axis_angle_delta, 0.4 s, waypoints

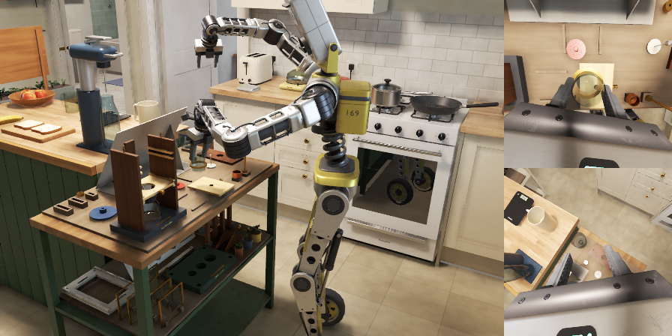R 558 -207 450, 25 -51 -82, -90 -44 0, 60. L 499 126 161, 23 -14 -96, -50 -86 0, 53. Base. Camera -42 1710 804, 19 -90 -38, -98 -21 1

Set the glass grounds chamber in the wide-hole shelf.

right position: 0.0 0.0 0.0
left position: -6.3 12.3 6.2; rotation: 0.03 0.06 -1.00 9.9; gripper: 4.3
base: 0.0 0.0 0.0
